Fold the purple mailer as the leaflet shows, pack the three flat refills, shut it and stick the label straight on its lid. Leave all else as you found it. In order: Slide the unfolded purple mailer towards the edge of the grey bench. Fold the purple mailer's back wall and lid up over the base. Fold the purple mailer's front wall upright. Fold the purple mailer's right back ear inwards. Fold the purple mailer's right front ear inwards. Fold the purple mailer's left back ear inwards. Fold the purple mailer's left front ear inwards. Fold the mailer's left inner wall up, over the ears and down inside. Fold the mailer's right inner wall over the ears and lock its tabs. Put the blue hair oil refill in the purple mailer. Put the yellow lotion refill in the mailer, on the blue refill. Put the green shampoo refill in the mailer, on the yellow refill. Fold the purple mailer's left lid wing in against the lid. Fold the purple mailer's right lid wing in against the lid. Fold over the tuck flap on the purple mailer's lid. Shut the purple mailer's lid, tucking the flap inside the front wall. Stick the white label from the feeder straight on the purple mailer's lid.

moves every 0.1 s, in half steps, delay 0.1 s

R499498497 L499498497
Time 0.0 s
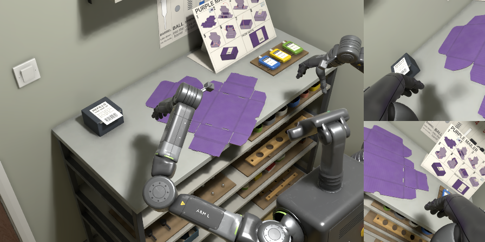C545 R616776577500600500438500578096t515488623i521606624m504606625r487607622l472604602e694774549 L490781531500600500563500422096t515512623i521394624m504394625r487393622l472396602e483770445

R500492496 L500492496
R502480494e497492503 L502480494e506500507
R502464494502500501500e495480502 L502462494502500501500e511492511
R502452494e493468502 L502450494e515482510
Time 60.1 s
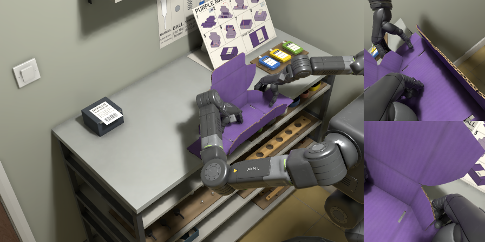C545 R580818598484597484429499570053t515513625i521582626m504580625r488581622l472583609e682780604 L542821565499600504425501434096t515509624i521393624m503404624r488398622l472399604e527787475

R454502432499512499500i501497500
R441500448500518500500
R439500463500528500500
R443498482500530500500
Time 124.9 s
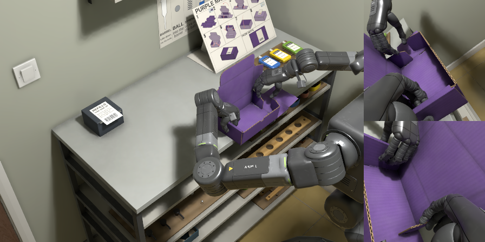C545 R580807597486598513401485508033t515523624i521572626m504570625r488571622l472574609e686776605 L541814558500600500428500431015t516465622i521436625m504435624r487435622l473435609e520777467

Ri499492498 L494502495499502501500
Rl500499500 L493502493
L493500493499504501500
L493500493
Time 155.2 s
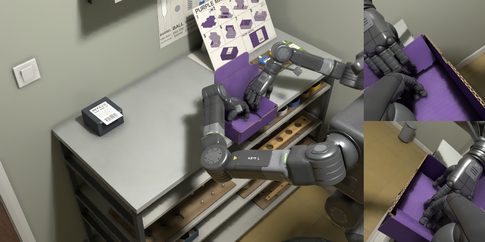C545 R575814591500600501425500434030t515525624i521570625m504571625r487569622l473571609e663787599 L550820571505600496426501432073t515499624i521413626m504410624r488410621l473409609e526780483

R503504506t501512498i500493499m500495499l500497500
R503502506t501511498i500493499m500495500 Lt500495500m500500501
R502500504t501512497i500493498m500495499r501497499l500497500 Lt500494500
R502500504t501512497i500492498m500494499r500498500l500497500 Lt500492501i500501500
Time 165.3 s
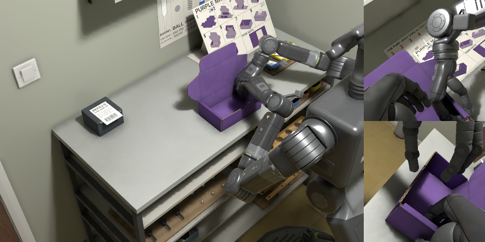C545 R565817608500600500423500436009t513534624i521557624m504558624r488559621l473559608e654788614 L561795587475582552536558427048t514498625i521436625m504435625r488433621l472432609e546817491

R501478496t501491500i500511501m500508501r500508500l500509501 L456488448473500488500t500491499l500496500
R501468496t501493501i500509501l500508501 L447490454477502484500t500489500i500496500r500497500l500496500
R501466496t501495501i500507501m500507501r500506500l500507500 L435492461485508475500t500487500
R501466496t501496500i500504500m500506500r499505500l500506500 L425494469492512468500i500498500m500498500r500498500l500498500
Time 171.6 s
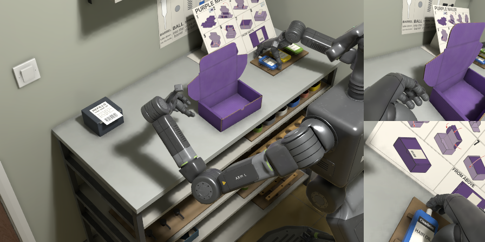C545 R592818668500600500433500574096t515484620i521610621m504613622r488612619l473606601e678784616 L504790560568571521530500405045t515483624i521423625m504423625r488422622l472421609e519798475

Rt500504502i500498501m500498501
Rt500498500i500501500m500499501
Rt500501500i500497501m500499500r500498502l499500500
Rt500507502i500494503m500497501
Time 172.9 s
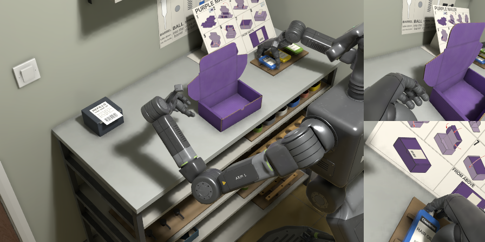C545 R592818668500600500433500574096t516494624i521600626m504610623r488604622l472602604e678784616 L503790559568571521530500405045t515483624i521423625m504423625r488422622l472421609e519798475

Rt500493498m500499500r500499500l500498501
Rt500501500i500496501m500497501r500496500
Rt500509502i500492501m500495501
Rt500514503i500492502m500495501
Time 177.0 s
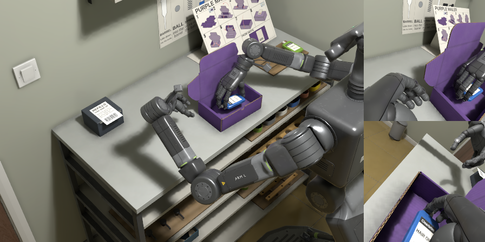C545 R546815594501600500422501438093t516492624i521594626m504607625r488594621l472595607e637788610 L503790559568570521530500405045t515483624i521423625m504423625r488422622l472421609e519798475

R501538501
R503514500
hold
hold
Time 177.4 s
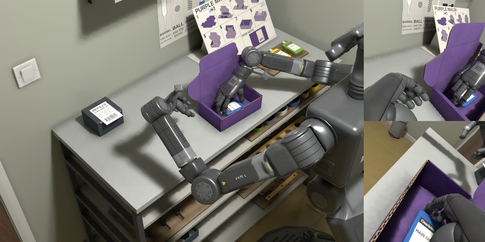C545 R546820594500600500422500438093t516492624i521593626m504607624r488594621l472595607e638790609 L503790559568570521530500405045t515483624i521423625m504423625r488422622l472421609e520798475

hold
Rt499513502m500492501
Rt499511502i499494500m500493501
R503502500t499508502i499496500m500495501
Rt500503501i500499500m500498500
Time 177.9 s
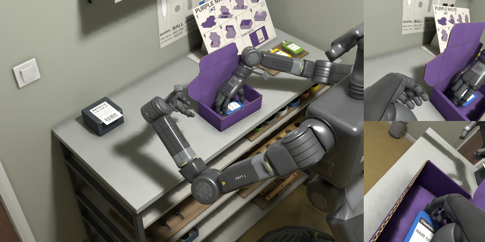C545 R546820594500600500422500438095t516490624i521593626m504607624r488594621l472595607e638790609 L503790559568570521530500405045t515483624i521423625m504423625r488422622l472421609e519798475

Rt500501500i500501500m500501500r500501500
Rt501500500i500502500m500502499r500502500l500501499
Rt500501500i500501500m500501500r500501500l500501500
Rt500501500i500501500m500501499r500501500l500502499
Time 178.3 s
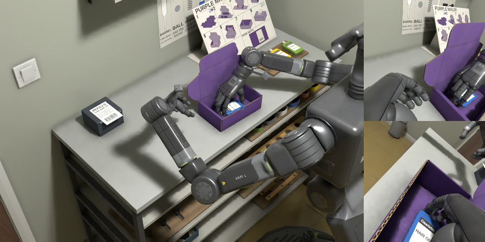C545 R546820594500600500422500438096t517490624i521594626m504609624r488595621l473594607e638790609 L503790559568570521530500405045t515483624i521423625m504423625r488422622l472421609e519798475

Rt500498499i500503500m500503498r500503500l499504498
Rt500497499
Ri500504500m500501499l500502499
Rt500499500m500498501l501500500
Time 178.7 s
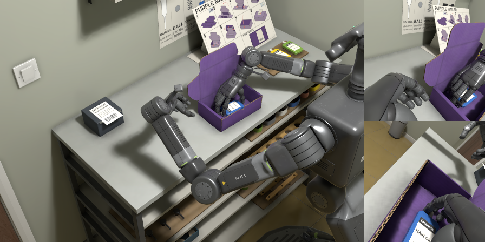C545 R546820594500600500422500438096t516487623i521598626m504611622r488598622l472598605e638790608 L503790559568570521530500405045t515483624i521423625m504423625r488422622l472421609e520798475

Ri500503500m500496502
Rm500495502
Rt500498499i500504499m500499501r500505500l499504498
Rt499498499i500512496m500501500r500510499l499508496
Ri500514495m500502500r500510498l500507496
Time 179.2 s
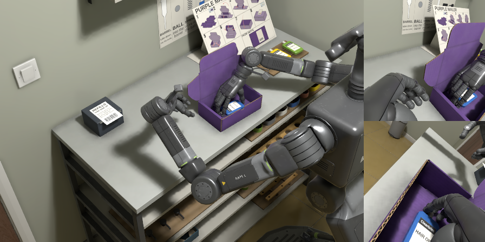C545 R546820594500600500422500438096t517486622i521601626m504607624r488601622l472600605e638790609 L503790559568570521530500405045t515483624i521423625m504423625r488422622l472421609e520798475

Rt499499499i500509496l500505497
Rt499498499i500502499m500504499r500505498l500504497
Rt500497498i500500499m500506497r500504498l499506496
Rm500506497r500503499l500504498
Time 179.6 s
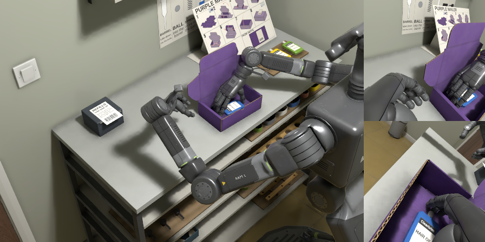C545 R546821594500600500422500438096t515484621i521612621m504610623r488611619l472606601e638790609 L503790559568570521530500405045t515483624i521423625m504423625r488422622l472421609e519798475

Rt500498499m500502499l499503498
R503488500t500498499r500501500l500502499
R508450497
R515410495t500498499i500501499r500501499l500501499
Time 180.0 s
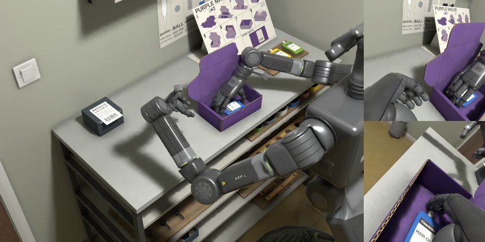C545 R546819594500600500422500438096t515482620i521612621m504614622r488613618l472610598e638789609 L503790559568570521530500405045t515483624i521423625m504423625r488422622l472421609e519798475

R528394502500506500500m500500499r500501499
R544404508500516500500t500499499i500502499m500501499r500502499l499503498e528462532
R563438520500528500500
R578470531500536500500t500499499
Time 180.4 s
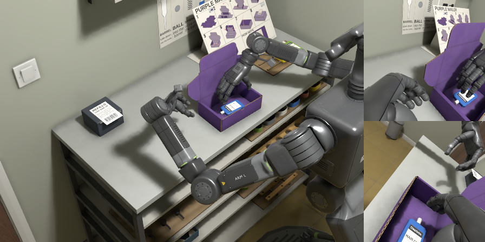C545 R552800595500600501417500444096t515480619i522613620m504614621r488615617l472610598e644782615 L503790559568570521530500405045t515483624i521423625m504423625r488422622l472421609e519798475

R585492538499540499500l500501499
R583494539499540499500
R578496543500540500500
R574498547500540500500m500501500r500501499l500502498
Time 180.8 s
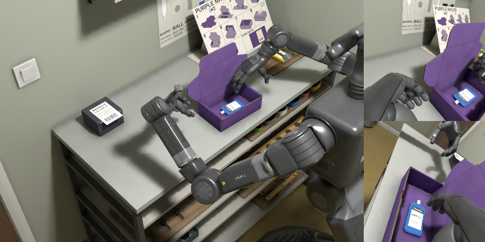C545 R569798603500600500405500469096t515479618i522614619m504614621r488615617l472610598e663783618 L503790559568570521530500405045t515483624i521423625m504423625r488422622l472421609e519798475

R567498554500540500500
R562498560499540499500
R556498566499542499500
R556500569500542500500
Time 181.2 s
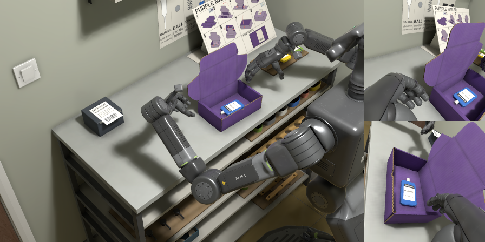C545 R583798616500600499400500501096t515479618i522614619m504615621r488616616l473610598e679781618 L503790559568570521530500405045t515483624i521423625m504423625r488422622l472421609e519798475

R556500569501540499500
R558500567501540499500
R556500569500542500500
R553500572500540500500
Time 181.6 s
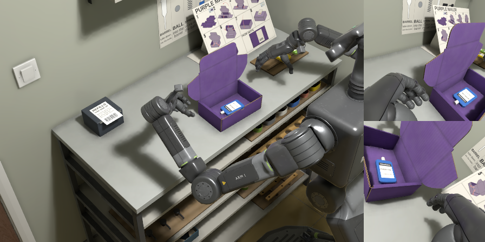C545 R595798630500600500405500530096t515479618i522614619m504615621r488616616l473610598e691777616 L503790559568570521530500405045t515483624i521423625m504423625r488422622l472421609e519798475

R547504582501540499500
R540508595501538499500
R529514604500534500500
R521518610500530500500
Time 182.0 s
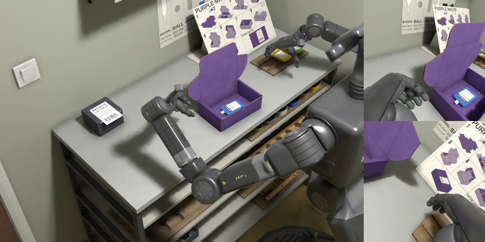C545 R603800649500600499416501554096t515479618i522614619m504615621r488616616l473610598e695775615 L504790559568571521530500405045t515483624i521423625m504423625r488422622l472421609e519798475

R512520610501528501500
R511522611503526500500
R511522611503526500500
R509520604503524500500
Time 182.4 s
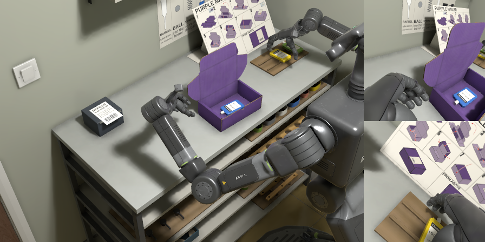C545 R606805672500600499428501569096t515479618i522614619m504615621r488616616l473610598e688777617 L504790560568571521530500405045t515483624i521423625m504423625r488422622l472421609e519798475

R507512566503516500500
hold
hold
hold
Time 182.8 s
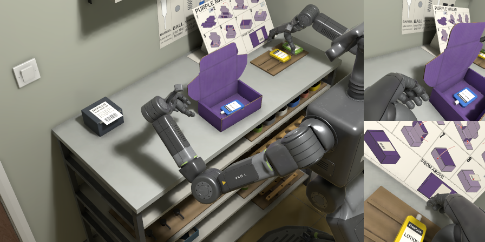C545 R607807681500600500433500574096t515479618i522614619m504615621r488616616l473610598e684777618 L504790560568571521530500405045t515483624i521423625m504423625r488422622l472421609e519798475

hold
R499498499
R499502499l499503498
R499524499
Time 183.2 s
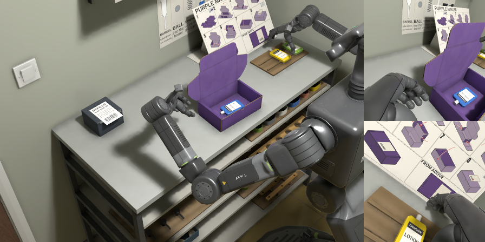C545 R606807681500600500433500574096t515479618i522614619m504615621r488616616l473611598e684777618 L504790560568571521530500405045t515483624i521423625m504423625r488422622l472421609e519798475

R501548499
R501552499
R501538499
R500518497
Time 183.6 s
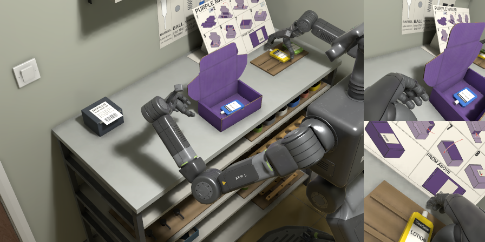C545 R606816681500600500433500574096t515479618i522614619m504615621r488616616l472613596e684781616 L504790560568571521530500405045t515483624i521423625m504423625r488422622l472421609e519798475

R500504497
hold
Rt500502501i500498501m500498501r500497502l500497502
Rt500503501
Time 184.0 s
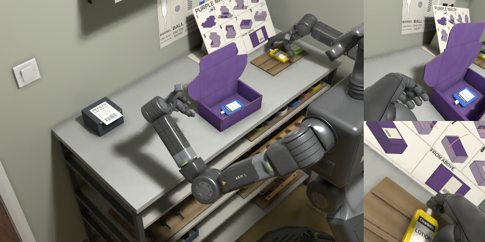C545 R606818681500600500433500574096t515480618i522614620m504615621r488615617l472612597e684781616 L504790560568571521530500405045t515483624i521423625m504423625r488422622l472421609e519798475

Rt500501501l500499501
Rt500502500m500499500
Rt500506502i499497501m500497500r500498501l500498502
Rt500502502i500498502m500497502l500497502
Rt500499500i499500500m500500501r500498501
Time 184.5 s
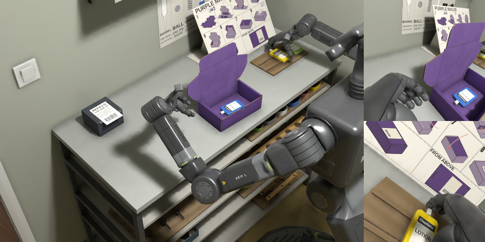C545 R606818681500600500433500574096t515485620i521611621m504611622r488612619l472609599e684781616 L504790560568571521530500405045t515483624i521423625m504423625r488422622l472421609e519798475

Rt500505501i500496501m500498501
Rt500502502i500497502m500497502r500497502l500498502
Rt500501500i500498501m500499500
Rt500506502i500495502m500497501r500498501
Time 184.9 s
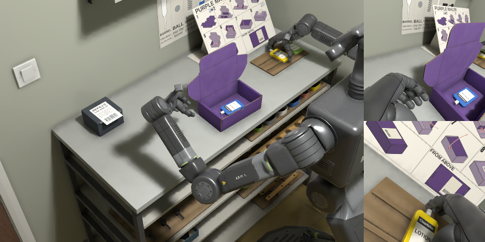C545 R606818681500600500433500574096t515486622i521609623m504609624r488609621l472607601e684781616 L504790560568571521530500405045t515483624i521423625m504423625r488422622l472421609e519798475

Rt500500501i500498500m500499500
Ri500501500m500498501r500497501l500498501
Rt500499500i500503499m500501500r500498501
Rt500506501i500499500m500498501
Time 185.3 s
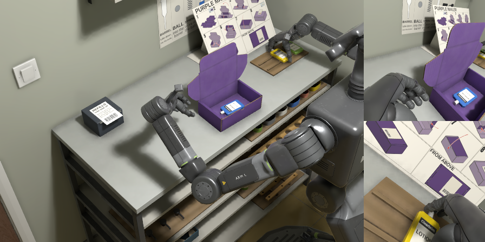C545 R606818681500600500433500574096t515487623i521604625m504608624r488607622l472604602e684781616 L504790560568571521530500405045t515483624i521423625m504423625r488422622l472421609e519798475

Rt500512503i500494502m500496501
Rt500502501i500499500m500495501r500497500l500498501
Rt500500501m500494501
Rt500503501i500500499m500499500r500499500l500501500
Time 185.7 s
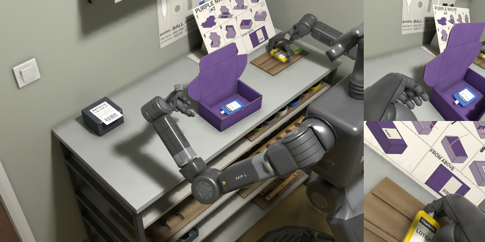C545 R606817681500600500433500574096t515489623i521599626m504606625r488604622l472603603e684781616 L504790560568571521530500405045t515483624i521423625m504423625r488422622l472421609e519798475

Rt500511503r500497500l500498502
Rt500518503i500499500m500499500
Rt500522503i500497501m500494501
Rt500519503i500496501m500492502
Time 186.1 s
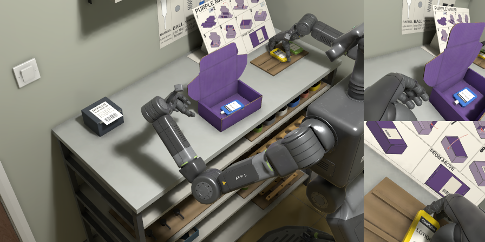C545 R606817681500600500433500574094t516495625i521598626m504610624r488601622l472601604e684781616 L504790559568571521530500405045t515483624i521423625m504423625r488422622l472421609e519798475

Rt500517502i500495501
Rt499516502i500494501m500490501
Rt499515502
hold
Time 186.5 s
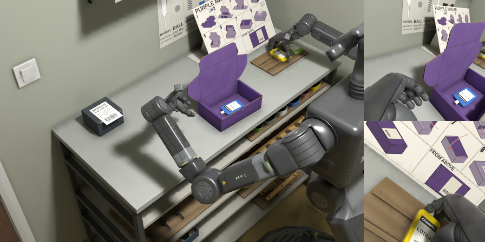C545 R606817681500600500433500574094t515495625i521598626m504610624r488601622l472601604e684781616 L504790560568571521530500405045t515483624i521423625m504423625r488422622l472421609e519798475

hold
R500456492
R499418480500496500500
R495416449500488500500
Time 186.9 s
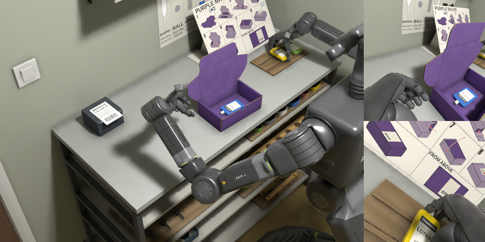C545 R606810680500600500432500574094t515495625i521597627m504610624r488601622l472601604e685779617 L504790560568571521530500405045t515483624i521423625m504423625r488422622l472421609e519798475

R493444414500480500500e535480497
R491468393500476500500
R490476390500476500500
R489480389499474499500
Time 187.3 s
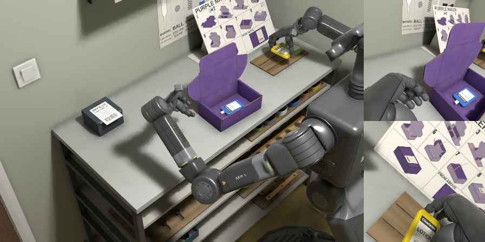C545 R604802661500600501422499563094t515495625i521597627m504610624r488601622l472601604e692776616 L504790559568571521530500405045t515483624i521423625m504423625r488422622l472421609e519798475

R486482389497474500500
R478484392497470500500
R469486398499466501500m501489502
R460490408500462500500
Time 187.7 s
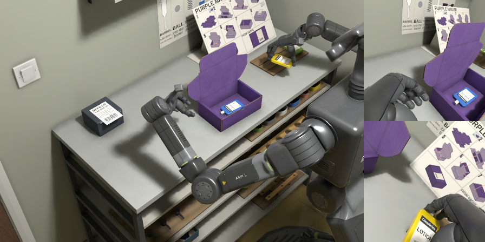C545 R600799640500600500411500545094t515495625i521597627m504610624r488601622l472601604e695776615 L504790560568571521530500405045t515483624i521423625m504423625r488422622l472421609e519798475

R455494420500460500500
R451496430499460499500
R448496433499460499500
R448496433499460501500
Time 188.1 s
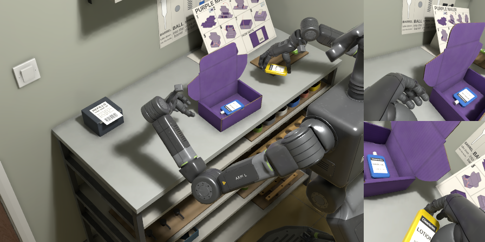C545 R589798623501600500401501515094t515495625i521597627m504610624r488601622l472601604e686779617 L503790560568571521530500405045t515483624i521423625m504423625r488422622l472421609e519798475

R449496431499462501500
R451498432500462500500
R448496435500462500500
R446498441500462500500
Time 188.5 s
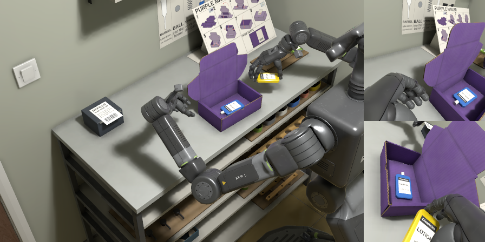C545 R580798611501600500400501491094t515495625i521597627m504610624r488601622l472601604e673782618 L503790559568571521530500405045t515483624i521423625m504423625r488422622l472421609e519798475

R441498445499462501500
R435500450499462501500
R430500454499460501500t500514502m500489502
R428500460500460500500
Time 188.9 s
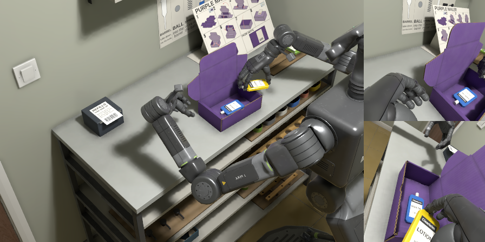C545 R564799600500600500408500461094t515495625i521597627m504610624r488601622l472601604e657784617 L503790559568571521530500405045t515483624i521423625m504423625r488422622l472421609e519798475

R425502463501462501500
R422514466501464501500
R427530470499466501500
R449558485499478501500
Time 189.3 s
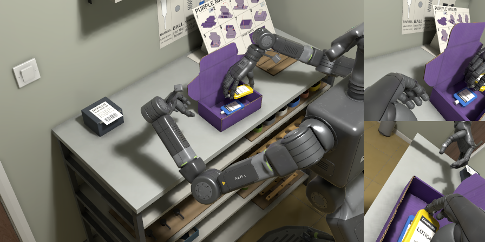C545 R550802594501600500419500441094t515495625i521597627m504610624r488601622l472601604e639783613 L503790559568570521530500405045t515483624i521423625m504423625r488422622l472421609e519798475

R472580498501490501500
R490576505501498501500
R499552504
R503524500
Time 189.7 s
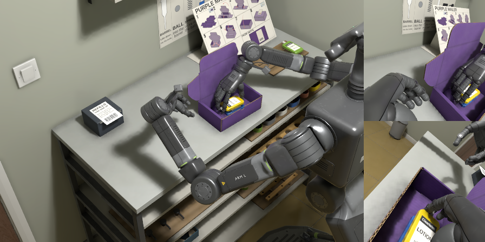C545 R546816594500600500422500438094t515495625i521597627m504610624r488601622l472601604e637788610 L503790559568570521530500405045t515483624i521423625m504423625r488422622l472421609e519798475

hold
hold
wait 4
R504498501
hold
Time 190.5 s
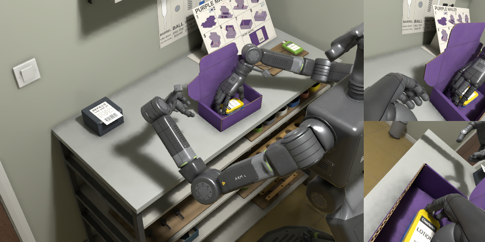C545 R546817594500600500422500438094t515495625i521597627m504610624r488601622l472601604e638789609 L503790559568570521530500405045t515483624i521423625m504423625r488422622l472421609e519798475

R504498501
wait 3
Rt500512502i500496501
Rt500510502i500497501
Rt500505501i500498500m500495501
Rt500501500i500499500m500501500
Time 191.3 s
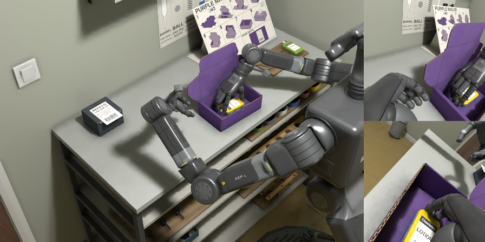C545 R546817594500600500422500438095t515493625i521597627m504609624r488601622l472601604e638789609 L503790559568570521530500405045t515483624i521423625m504423625r488422622l472421609e519798475

Rt500500501i500501500m500502499r500501500l500501499
Rt500499500i500503500m500502499r500503500l500502498
Rt500499500i500503499m500502498r500503500l500503498
Rt500499500r500503500l500502499
